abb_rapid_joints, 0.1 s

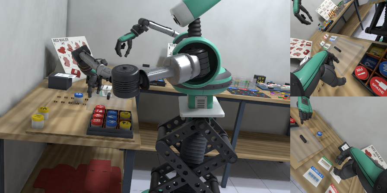R joints 83 101 -57 125 101 -65 2, 417 -341 1044, 1 0 -100, 91 41 1, 16, tips 15 31 124, 24 62 125, 6 62 125, -10 40 66, -22 39 59. L joints 80 38 -72 92 107 -76 -57, 476 48 907, -1 -1 -100, 27 96 -1, 37, tips 15 -11 125, 15 -82 126, 6 -44 74, -10 -40 66, -21 -39 59. Torso joints 220. Camera 169 1317 1298, 5 -96 -28, -99 -9 13
T_ROB_R: MoveAbsJ [83.3,101.3,-57.2,125.3,101.3,-64.9,1.9], vmax, fine, tool0;
T_ROB_R: g_MoveTo 16.1;
T_ROB_R: Set_thumb [14.6,31.2,124.2];
T_ROB_R: Set_index [23.7,62.3,125.4];
T_ROB_R: Set_middle [6.4,62.3,125.2];
T_ROB_R: Set_ring [-10.0,40.1,66.1];
T_ROB_R: Set_little [-21.6,38.8,59.5];
T_ROB_L: MoveAbsJ [80.4,38.4,-71.6,92.0,107.2,-75.7,-57.0], vmax, fine, tool0;
T_ROB_L: g_MoveTo 36.9;
T_ROB_L: Set_thumb [15.1,-11.1,124.8];
T_ROB_L: Set_index [15.3,-82.2,125.9];
T_ROB_L: Set_middle [6.3,-43.8,73.8];
T_ROB_L: Set_ring [-10.0,-39.9,65.9];
T_ROB_L: Set_little [-21.0,-39.2,59.4];
Set_torso [220.3];

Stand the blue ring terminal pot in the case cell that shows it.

T_ROB_R: MoveAbsJ [83.4,101.3,-57.1,125.2,101.5,-65.0,1.8], vmax, fine, tool0;
T_ROB_R: g_MoveTo 16.2;
T_ROB_R: Set_thumb [14.7,31.8,124.3];
T_ROB_R: Set_index [23.7,61.7,125.4];
T_ROB_R: Set_middle [6.4,61.5,125.2];
T_ROB_R: Set_ring [-10.1,40.2,66.3];
T_ROB_R: Set_little [-21.4,38.8,59.5];
T_ROB_L: MoveAbsJ [83.2,29.1,-73.7,80.7,105.8,-73.7,-56.6], vmax, fine, tool0;
T_ROB_L: g_MoveTo 37.0;
T_ROB_L: Set_thumb [15.0,-11.2,124.8];
T_ROB_L: Set_middle [6.3,-43.7,73.6];
T_ROB_L: Set_ring [-10.0,-39.9,66.1];
T_ROB_L: Set_little [-21.5,-39.7,59.3];
